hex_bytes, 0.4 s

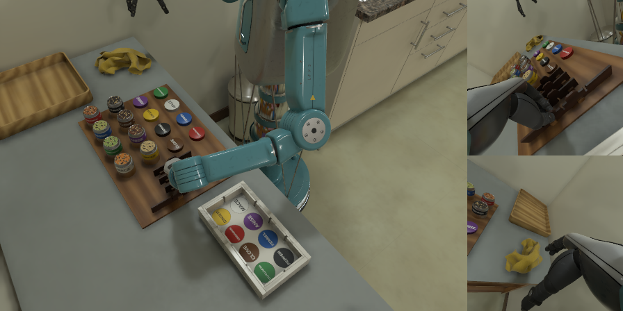R -296 631 1139, 0 100 0, -99 0 -12, 96, tips 15 -12 123, 21 106 124, 4 106 125. L -141 789 507, 0 100 0, 59 0 -81, 0, tips 15 -38 124, 21 -53 126, 4 -53 125. Base. Camera 841, 0 79 62, 100 0 0

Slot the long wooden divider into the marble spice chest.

8008008008008008000008008008008008008008008008008318926DB80180171CFE880080080080780C7F77FF80C7FE800800800
